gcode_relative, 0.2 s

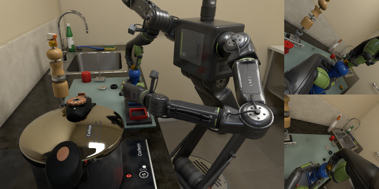R 393 4 200, 2 -4 -100, 29 -96 4, 14, tips 14 31 124, 24 61 126, 6 59 125, -10 43 56, -22 41 51. L 398 16 129, -51 -86 -8, -86 51 0, 25, tips 16 -27 124, 20 -68 125, 4 -67 126, -12 -71 122, -28 -83 110. Base. Camera 747 791 487, -40 -80 -44, -89 45 0

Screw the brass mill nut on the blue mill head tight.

T1 G91 G1 X-0.5 Y0.2 Z-0.7 A0.2 B0.3 C3.1 S0.3
T1 M100 (thumb) -3.3 -11.9 4.9
T1 M100 (index) 0.0 5.6 2.3
T1 M100 (middle) 0.4 4.8 2.3
T2 G91 G1 X0.0 Y0.0 Z0.0 A0.0 B0.0 C0.0 S10.2
